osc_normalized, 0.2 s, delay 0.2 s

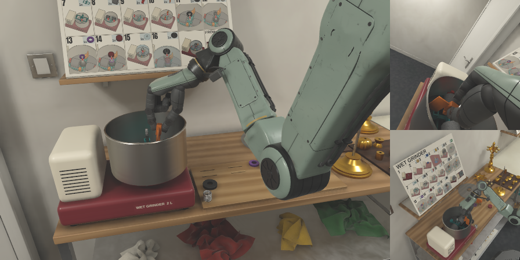R 546 -177 248, 17 18 -97, 89 40 23, 0, tips 19 44 148, 21 69 150, 8 54 76, -14 52 67. Base. Camera 115 381 562, 45 -78 -43, -87 -49 -3

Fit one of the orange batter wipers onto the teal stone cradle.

[0.028, 0.040, -0.065, 0.003, 0.003, 0.085, 1.00, 0.000, 0.000, 0.000, 0.000, 0.000, 0.000, 0.000, 0.000, 0.000, 0.000, 0.000, 0.000, 0.000, 0.000, 0.000]
